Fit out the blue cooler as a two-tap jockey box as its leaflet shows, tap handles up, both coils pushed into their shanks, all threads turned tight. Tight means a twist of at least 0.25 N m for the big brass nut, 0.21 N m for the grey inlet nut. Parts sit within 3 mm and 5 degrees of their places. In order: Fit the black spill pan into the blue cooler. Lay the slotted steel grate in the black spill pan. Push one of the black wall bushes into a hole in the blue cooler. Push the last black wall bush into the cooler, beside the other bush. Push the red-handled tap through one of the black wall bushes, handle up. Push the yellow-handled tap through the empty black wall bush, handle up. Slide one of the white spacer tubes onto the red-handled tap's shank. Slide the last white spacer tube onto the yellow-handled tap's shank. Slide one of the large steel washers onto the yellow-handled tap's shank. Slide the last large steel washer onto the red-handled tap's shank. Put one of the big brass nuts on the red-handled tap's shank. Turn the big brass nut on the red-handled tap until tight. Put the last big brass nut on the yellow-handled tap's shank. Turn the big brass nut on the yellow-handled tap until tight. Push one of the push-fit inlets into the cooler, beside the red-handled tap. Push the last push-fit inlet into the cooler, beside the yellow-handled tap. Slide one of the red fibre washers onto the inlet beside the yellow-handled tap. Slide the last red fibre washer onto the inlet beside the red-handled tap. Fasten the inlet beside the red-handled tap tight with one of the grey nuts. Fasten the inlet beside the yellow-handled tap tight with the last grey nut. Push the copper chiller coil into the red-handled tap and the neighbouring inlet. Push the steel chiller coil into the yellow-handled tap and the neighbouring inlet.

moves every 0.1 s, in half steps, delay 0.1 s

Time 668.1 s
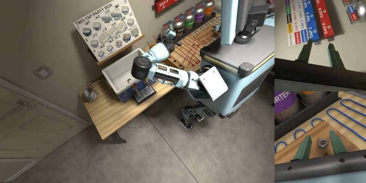C562 R676755560494548587600500507045e717679470 L538666462520502598450586509038e483635352

R495552520
R499538517
R499530511
R500526504
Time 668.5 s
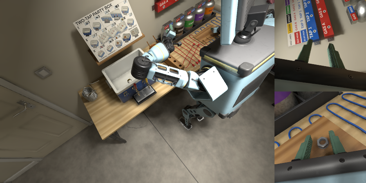C562 R675765564495548588600500506042e711685473 L538666462520502598450586508038e483635352

R499516502
R501506503498500499497
hold
R500500500500500500461
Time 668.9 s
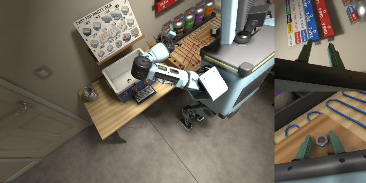C562 R675768565495548587600500506039e710686473 L538666462520502598450586509038e483635352

hold
hold
hold
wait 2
R500492500
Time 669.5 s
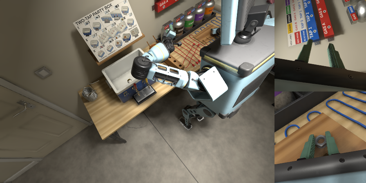C562 R675768564495548587600500506026e710687473 L538666462520502598450586509038e483635352

R501478498
R497454497497500501500
R487438490494500499500
R459440466484504497500
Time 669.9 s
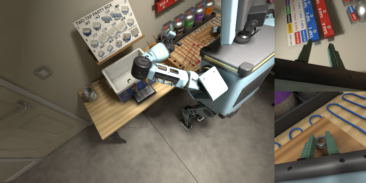C562 R674759563495550586600500506026e714681472 L538666462520501598450586509038e483635352

R429452439472506494500e504456506
R411464424464504492500
R409468421460504491500
R408472418460506491500
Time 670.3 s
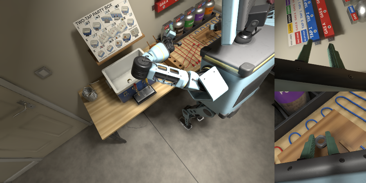C562 R657750548501569572600496503026e713674474 L538666462520502598450586509038e483635352

R408468418461506493500
R406468417459506492500
R406466417460506491500e430484538
R407466416460506491500e421484539
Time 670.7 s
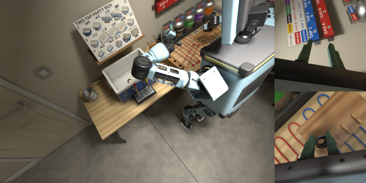C562 R637743531508586550600491501026e702671481 L538666462520502598450586509038e483635352

R408466416462508491500e415486536
R407466416462508491500
R409464419462506491500
R424468435468504494500
